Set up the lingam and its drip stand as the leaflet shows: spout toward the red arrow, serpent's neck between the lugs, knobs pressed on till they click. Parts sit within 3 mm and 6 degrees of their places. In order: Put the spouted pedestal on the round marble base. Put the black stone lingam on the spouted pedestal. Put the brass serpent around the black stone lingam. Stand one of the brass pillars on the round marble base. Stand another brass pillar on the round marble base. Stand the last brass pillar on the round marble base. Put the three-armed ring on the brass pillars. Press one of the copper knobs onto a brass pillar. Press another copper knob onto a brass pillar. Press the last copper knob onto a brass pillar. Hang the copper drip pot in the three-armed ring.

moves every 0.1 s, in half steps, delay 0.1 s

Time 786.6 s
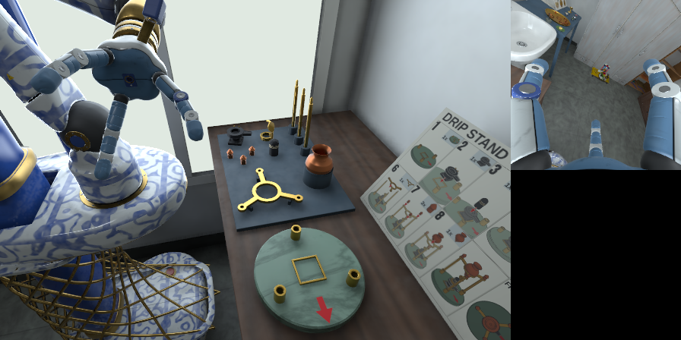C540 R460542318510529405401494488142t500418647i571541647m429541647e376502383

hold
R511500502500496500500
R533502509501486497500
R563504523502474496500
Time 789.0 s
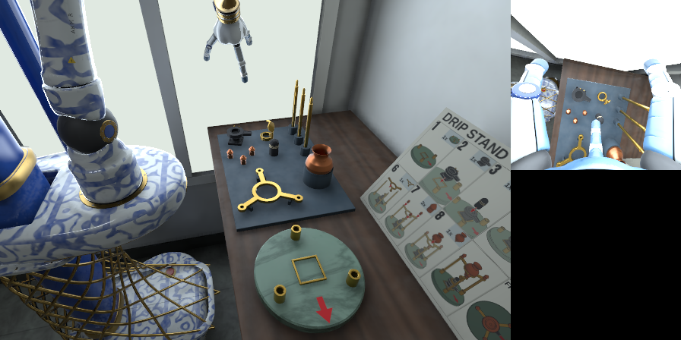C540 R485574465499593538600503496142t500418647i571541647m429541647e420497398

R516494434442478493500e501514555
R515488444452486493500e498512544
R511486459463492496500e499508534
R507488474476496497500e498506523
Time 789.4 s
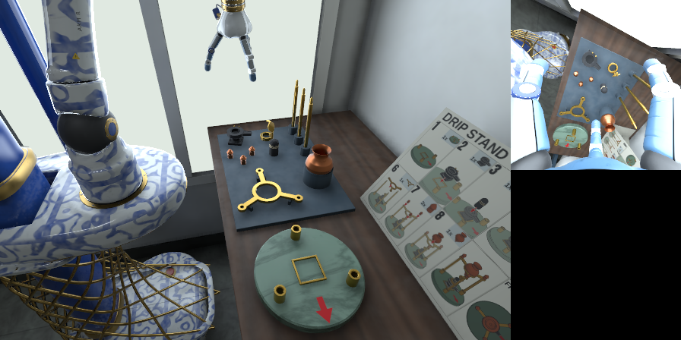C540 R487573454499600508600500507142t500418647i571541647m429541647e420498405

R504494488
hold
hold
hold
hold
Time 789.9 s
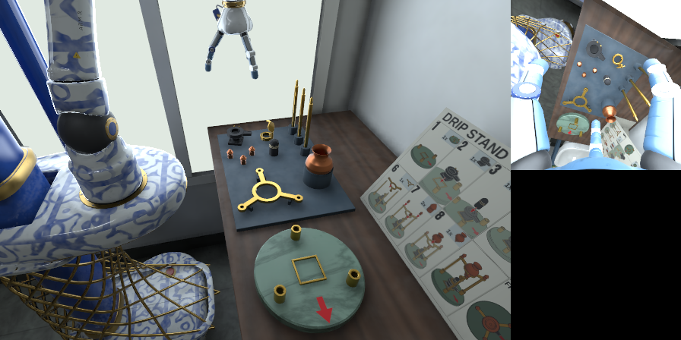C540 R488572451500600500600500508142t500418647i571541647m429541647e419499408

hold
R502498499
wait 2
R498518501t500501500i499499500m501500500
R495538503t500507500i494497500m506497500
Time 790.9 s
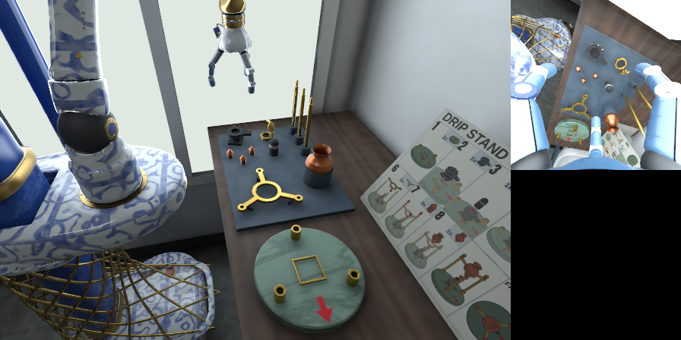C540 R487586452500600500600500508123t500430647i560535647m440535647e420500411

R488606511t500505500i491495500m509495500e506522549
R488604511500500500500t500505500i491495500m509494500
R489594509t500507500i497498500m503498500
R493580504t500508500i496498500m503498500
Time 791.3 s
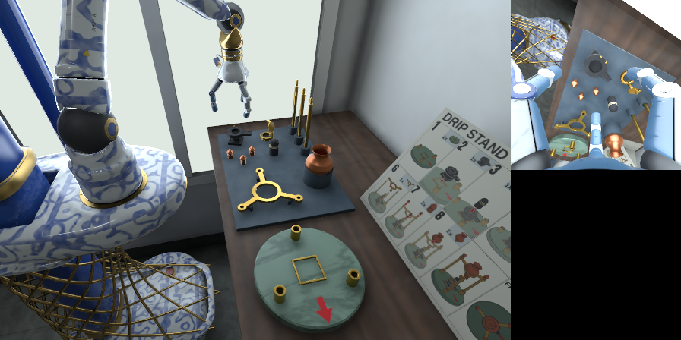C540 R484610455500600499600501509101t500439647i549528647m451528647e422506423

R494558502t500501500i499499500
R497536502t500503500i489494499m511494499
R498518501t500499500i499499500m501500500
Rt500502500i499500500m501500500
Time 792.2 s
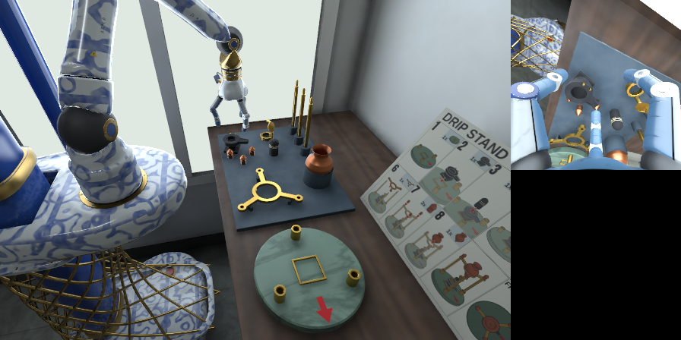C540 R483619456500600500600500509092t500446647i546527647m453527647e424509427

R492496467500502500500
R488488450
R486482447500504500500
R491496461
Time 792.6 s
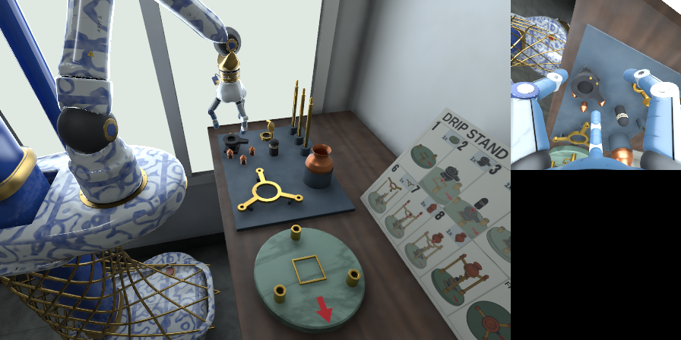C540 R482618450500600500600500508092t500446647i547527647m453527647e423506423

R497514481
R499516496
hold
R499500498
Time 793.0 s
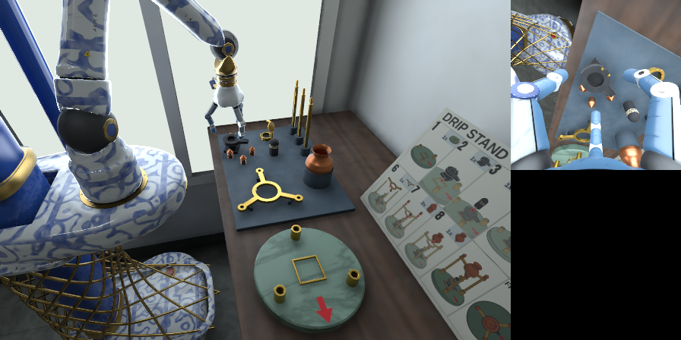C540 R480619444500600500600500507092t500446647i547527647m453527647e423504420

hold
hold
R500500500
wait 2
R500510500t500505500i495497500m505497500
R500524500t500511500i491495500m510495500
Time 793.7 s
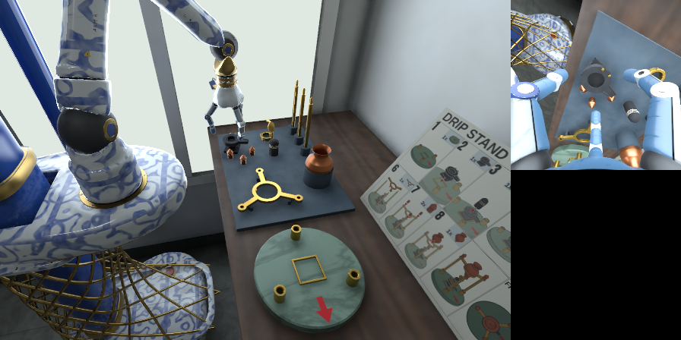C540 R480619444500600500600500507092t500446647i546527647m453527647e423504420

R500534500t500503500i495497500m505497500
R500538500t500511498i486492498m515492498
R500534500t500503500i497498500m502498500e508516526
R500526500t500505500i497498500m503498500e504512521
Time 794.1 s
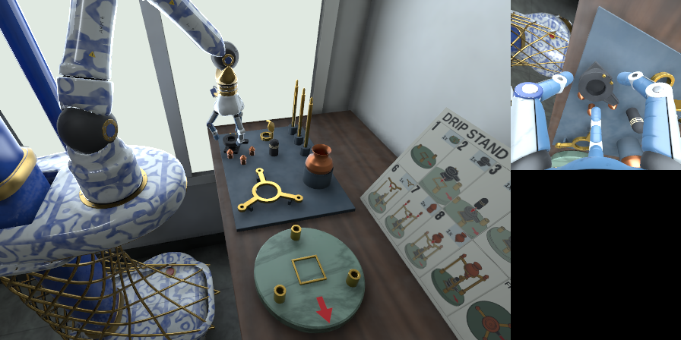C540 R480627444500600500600500507067t500457646i535520646m465520646e426507424

Rt500505499i494496499m506496499e501506509
R499504498t500513497i484491496m516491496
Rt500501500i501501500m499501500
Rt500499501i502502501m498502501
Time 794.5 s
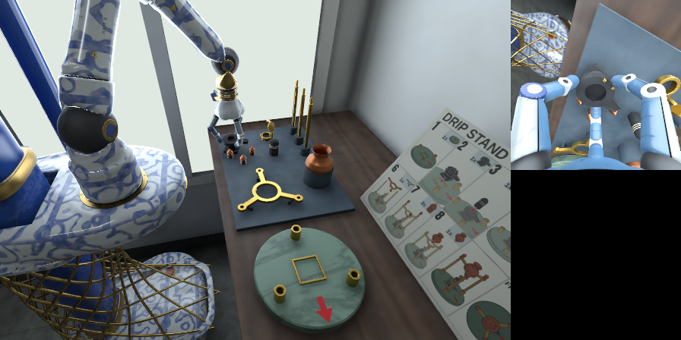C540 R480629444500600500600500507052t500465645i529516645m471516645e426509426

Rt500507499i490495498m510495498
Rt500519495i476486491m524486491
Rt500525491i468481484m532482484
hold
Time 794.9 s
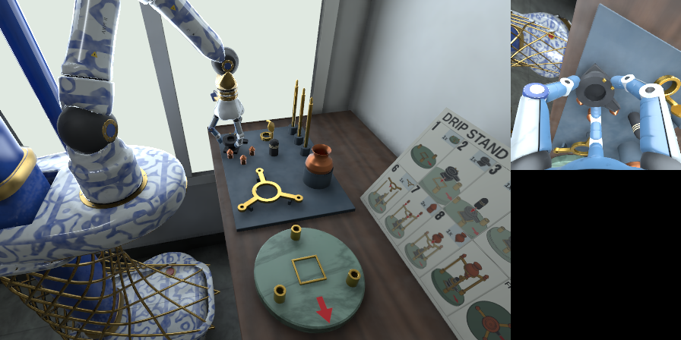C540 R480629444500600500600500507050t500466646i528516646m472516645e426508426

Ri470483485m529483485
Ri471484485
Rm528484486
hold
R500496500
R500480500499502498500t500522492i472484486m527484486
R501458497499506498500
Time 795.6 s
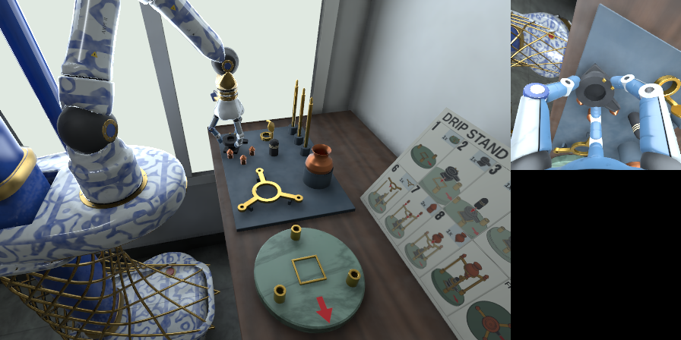C540 R480629444500600500600500507050t500466646i528516646m472516645e426508426

R503434491500512500500
R508416480500516500500
R518410459500520500500
R527416439500524500500
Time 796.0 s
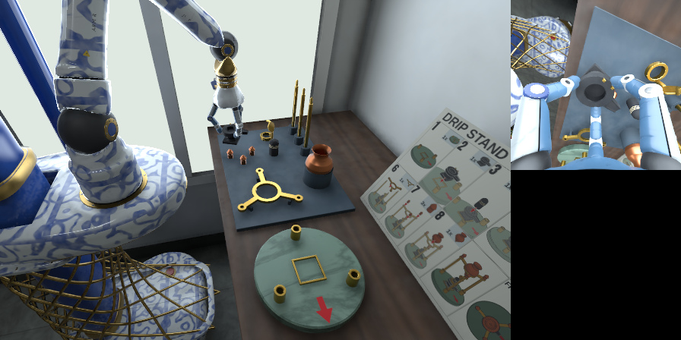C540 R481617442501600500600499500050t500466646i528516646m472516645e422503419

R535434419498528501500
R539452407498528501500
R542470397498528501500
R544484393498530501500
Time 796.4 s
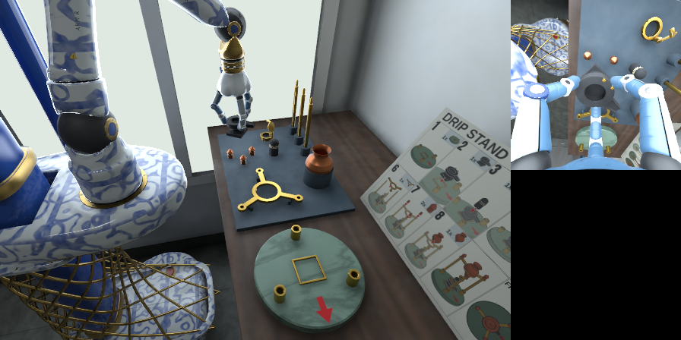C540 R487603427500600500598500481050t500466646i528516646m472516645e421498405

R544494393497530499500
R544498393497530499500e524506508
R543500392499530498500e533510517
R544502393499530498500
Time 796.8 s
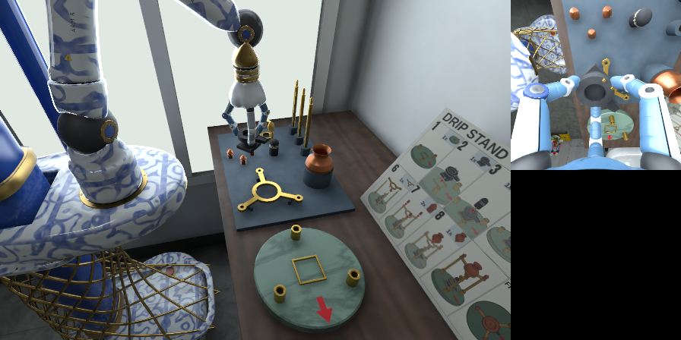C540 R496601405500600500592500460050t500466646i528516646m472516645e425498402

R544506393499530498500
R543508395498530501500
R543510395498530501500
R543512395499530498500
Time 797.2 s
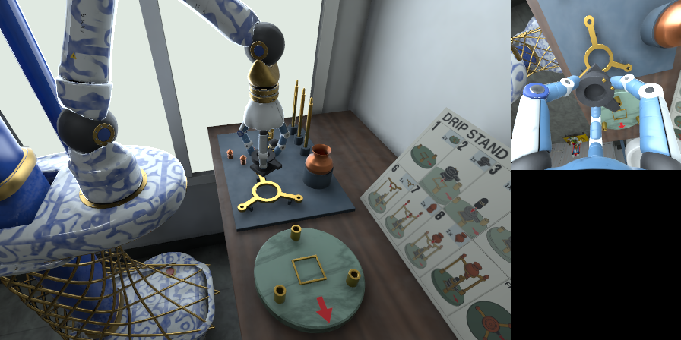C540 R504602382499600500581501441050t500466646i528516646m472516645e436502405

R543514395499528498500
R543516395499528498500e579538486
R541518396499528498500e581544477
R541520396499528498500
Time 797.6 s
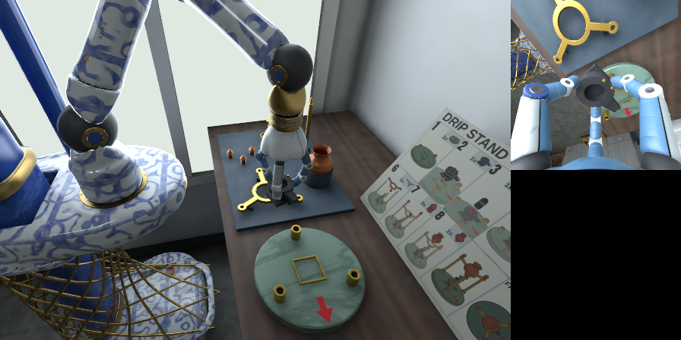C540 R513605360499600501567501425050t500466646i528516646m472516645e453509403

R542526397499526498500
R541532403499524498500
R535538416499522498500
R527542432499518498500
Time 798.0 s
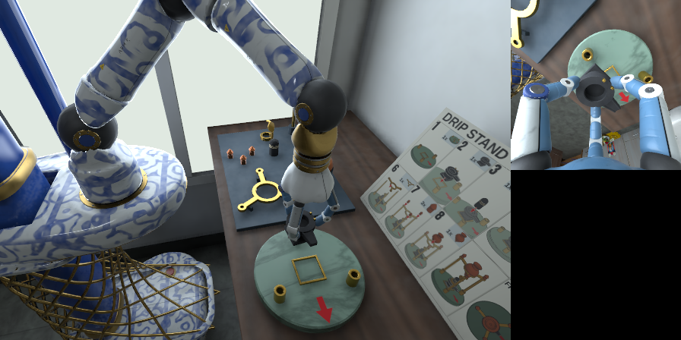C540 R521611339499600500551501414050t500466646i528516646m472516645e469520394

R517540457499512498500
R508532480498508497500
R504522495
R501512502499500498500
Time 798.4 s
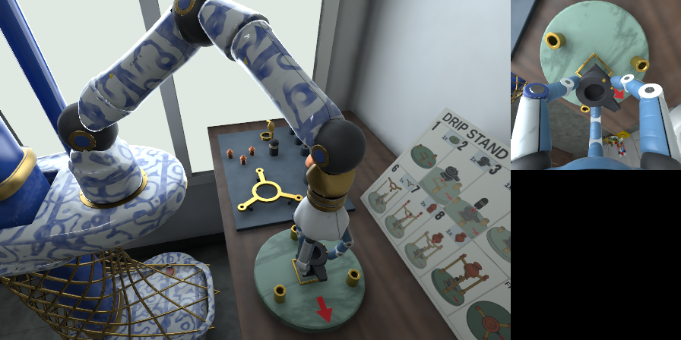C540 R525619328499600500542501409050t500466646i528516646m472516645e477527387

R501506502
R500504500
R500504500
hold
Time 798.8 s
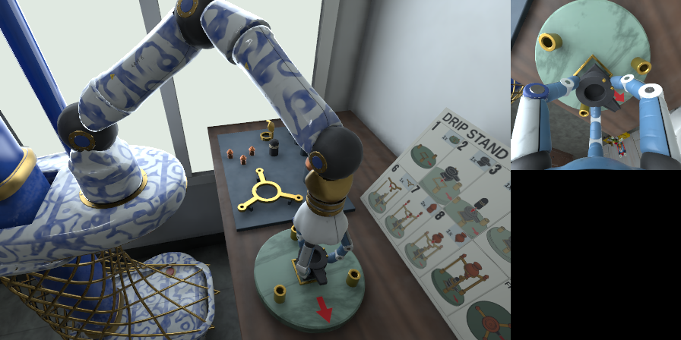C540 R525621328500600500542500409050t500466646i528516646m472516645e477528387

R498500501
hold
hold
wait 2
R499502506
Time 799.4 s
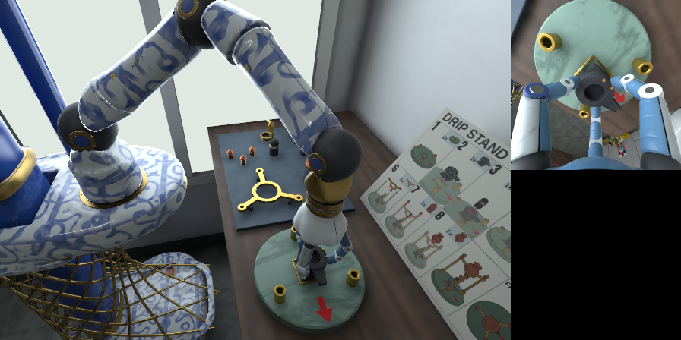C540 R525622328500600500542500409050t500466646i528516646m472516645e477528387

R498506508
R498506508
R499504503
R501504502
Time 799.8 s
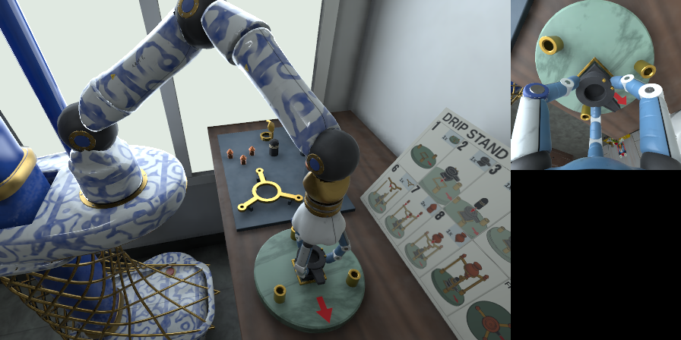C540 R525623330500600500542500409050t500466646i528516646m472516645e477528388

R500504500
R500508500
R500510500
R500508500
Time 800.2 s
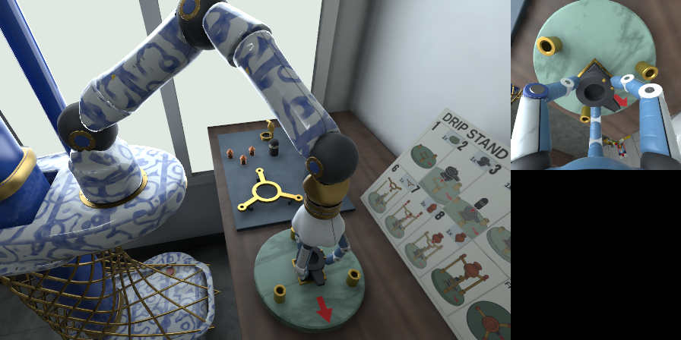C540 R525625330500600500542500409050t500466646i528516646m472516645e478529387

Re503506505
hold
hold
hold
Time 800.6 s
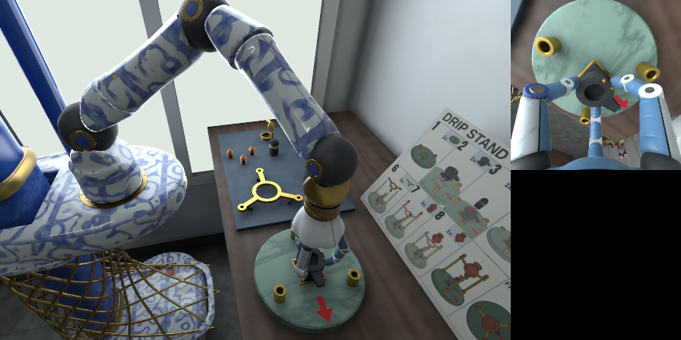C540 R525625330500600500542500409051t500465646i528516646m472516646e478530388

R500502500t500511497i486491495m514492495
Rt500501500i499500500m501500500
Rt500499500i501500500m499500500
Rt500499500i501501500m499501500
Rt500498500i501501500m499501500
Rt500498500i502501500m498501500
Rt500493500i507504500m493504500
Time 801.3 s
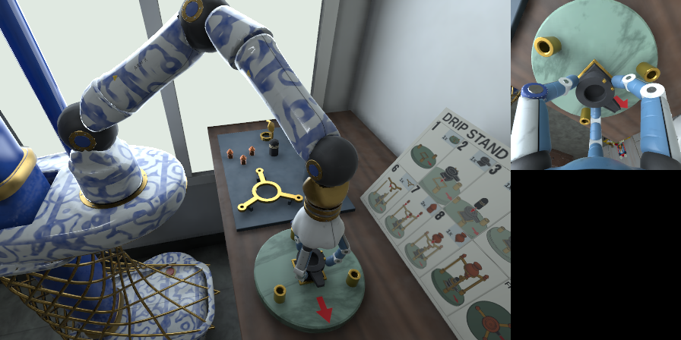C540 R525626330500600500542500409056t500463646i530518646m470518646e478530388

Rt500494500
Rt500496500
Rm498501501
R500488500t500497501i504502501m496502501
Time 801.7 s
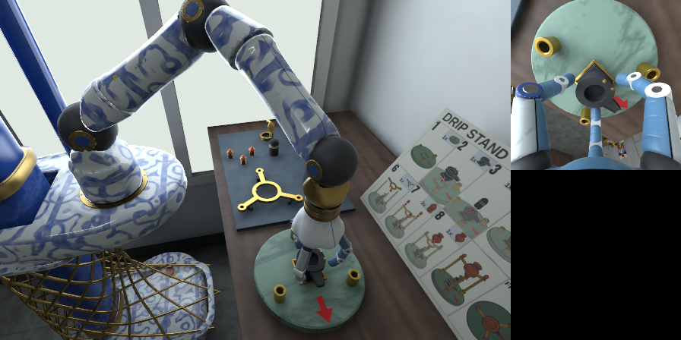C540 R525626330500600500542500409069t500457646i536521646m464521646e478530388

R498470501502498499500
R496452515502492496500t500504500i496498500m504498500
R492442539503486491500i496498500m505498500
R487446567506482487500t500505500i495498500
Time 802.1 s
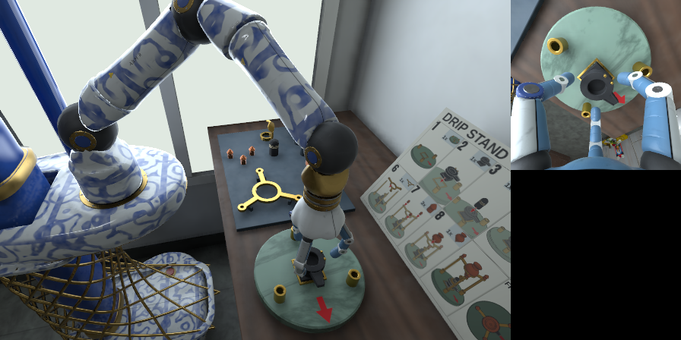C540 R525619332502600501546500411070t500457647i537521647m463521647e476526388

R481460590507476486500t500505500i496497500m504497500
R481478604508474483500t500505500i496497500m504497500e428442533
R480490610509472482500t500503499i496497499m504497499
R478498611509472482500t500511497i486492496m514492496
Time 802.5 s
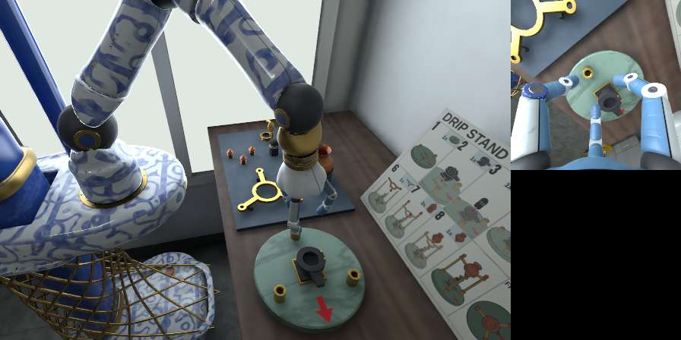C540 R522612351514599507560497420058t500464646i532518647m468518647e462513395

R477500609509470482500t500502499i496498499m504498499
R477500609509470482500t500508499i491495498m509495498
R478500611509470482500t500495502i506504502m494504502
R478502611509470482500
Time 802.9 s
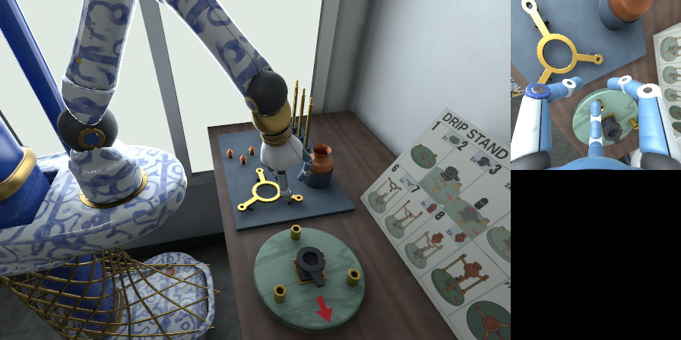C540 R517612375525595517575491435040t500471645i524513645m477513645e446504396

R477502609511470481500
R477502609511470481500
R478502608509470482500e473490499
R480502610509472482500e482496505
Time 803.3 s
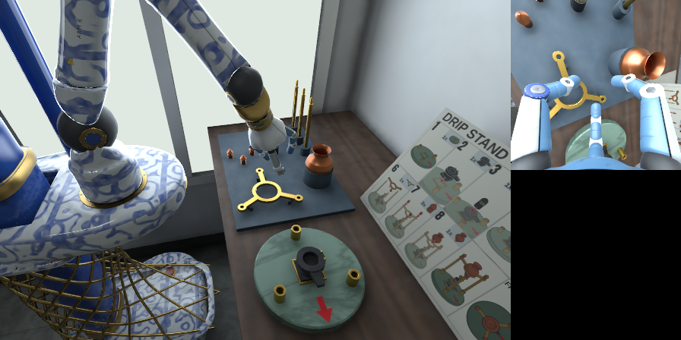C540 R513613402534589530587482454054t500465647i530518646m470518646e435499394

R481504612509472482500e488498508
R481508604509474482500e499502513
R486510594507478486500
R494512574508484490500
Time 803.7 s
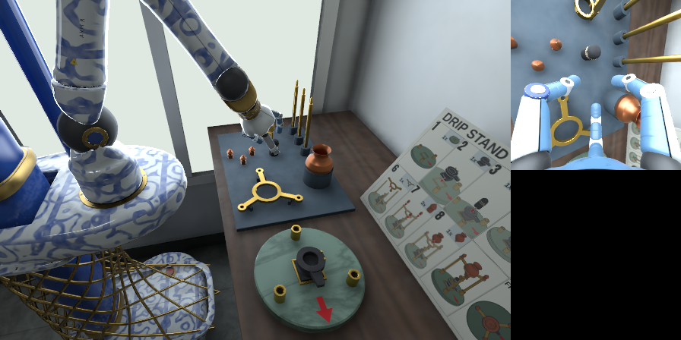C540 R510614422538583540591474468054t500465647i530518646m470518647e434499395

R499516549506488494500
R502514528
R503510512
R502504503502500499500
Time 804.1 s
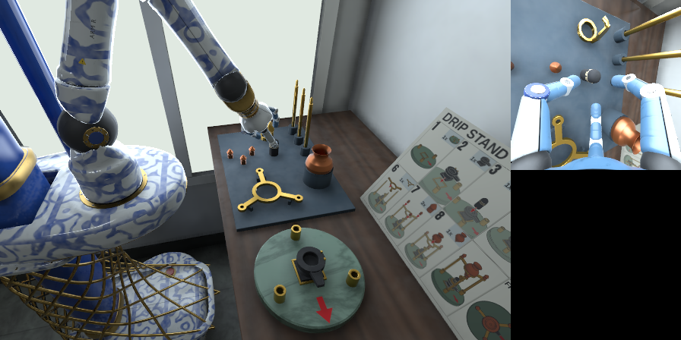C540 R510617431539581545592471474054t500465647i530518646m470518647e437501400

R503502501
R500502500
R500502500
hold
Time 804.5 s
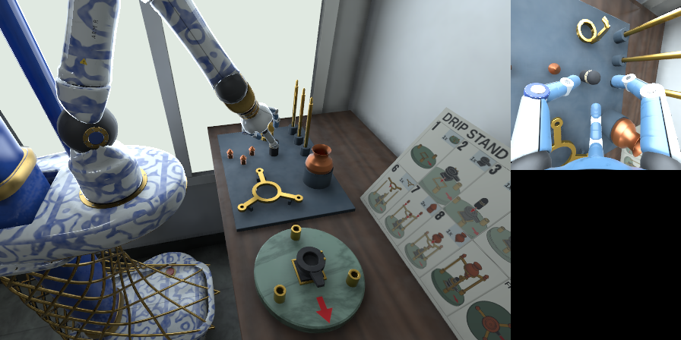C540 R510617431539580545592470473054t500465647i530518646m470518646e438501400

hold
R504512507t500503500i498499500m502498500
R509524513t500505500i496498500m504497500
R512536518
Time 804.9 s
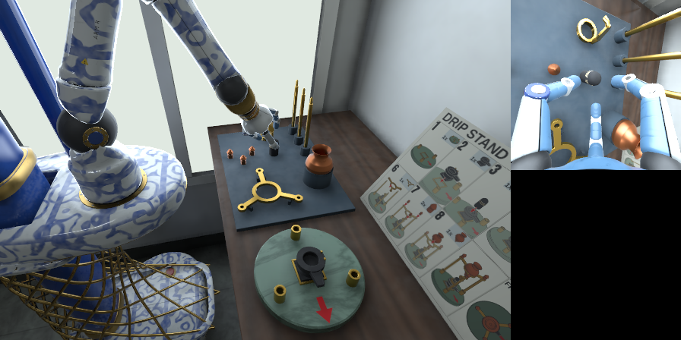C540 R511619432539580545592470473052t500467647i530517646m471517646e439502401

R513542520t500505499i494496499m506497499
R514538517t500502500i499499500m501499500
R511528512t500503499i497498499m504498499
R504512507t500511497i487493495m513492495
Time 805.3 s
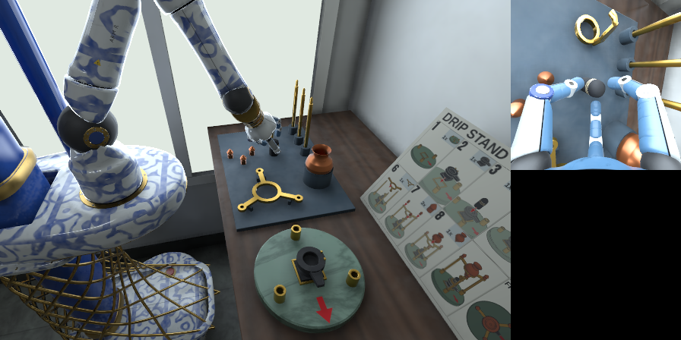C540 R514627436539580545592471473041t500472646i525514646m475514646e447508409

Rt500501500i498499500m502499500
Rt500507498i491495497m509495497
Rt500498502i505503503m495503503
Rt500505502m496503502
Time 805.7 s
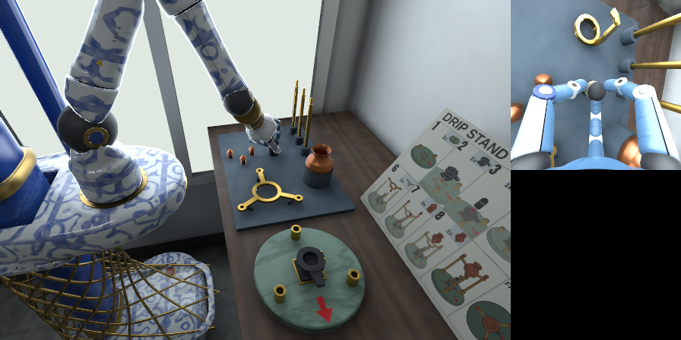C540 R514628437539580545592470473027t500478645i519511644m482510644e447508409

Rt500501502i505503502
Rt500504500
Rt500504498i493496498m506496498
Rt500512494i482490492m517490492
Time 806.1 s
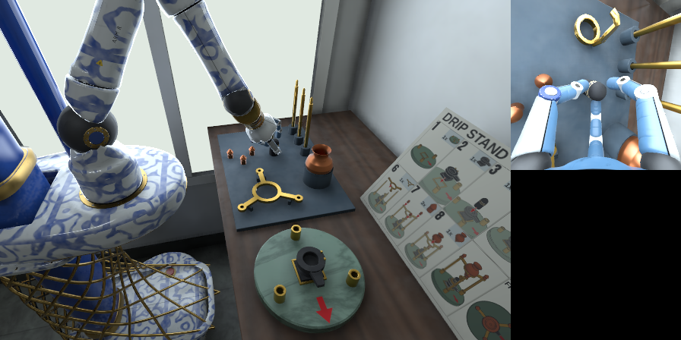C540 R514628437539580545592470473033t500480647i524514647m477513646e447508409

Rt500518490i474485485m526485485
Rt500519490i475486485m525486485
Ri476487486
R500500500
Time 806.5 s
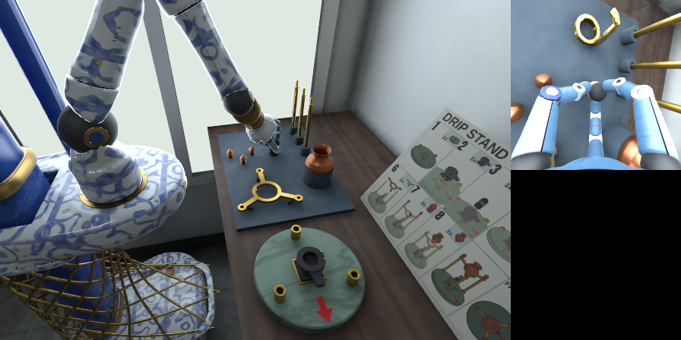C540 R514628437539580545592470473022t500484645i518510645m482510645e447508409

hold
hold
R500484493
R502468482500504500500
R505462453500510500500
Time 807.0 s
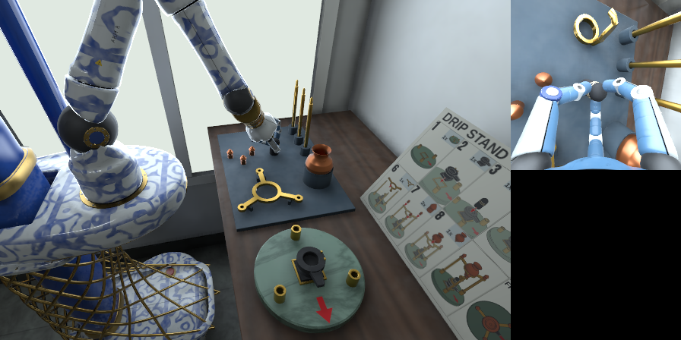C540 R514626436539580545592470473022t500484645i518510645m482510645e447507408

R508466425500514500500
R510470404500520500500
R511474394498522501500
R512480391498524501500t500509496i487492492m514493492
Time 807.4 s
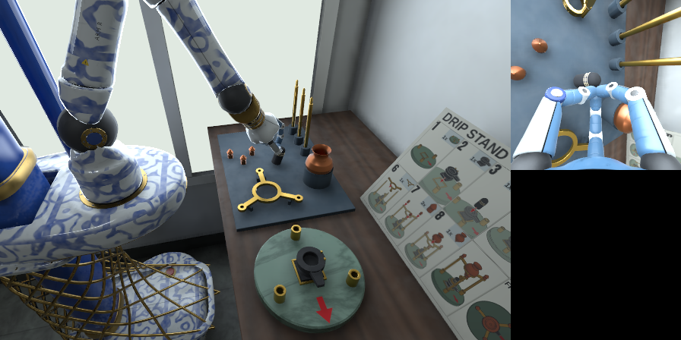C540 R515619419544580540588470462000t500494640i506504639m494503639e442503400

R514484387499526503500t500508497i489494494m511494494
R511486408498522501500t500490506i509505507m490506507
R505492453t500489505m491505506
R501498490t500491504
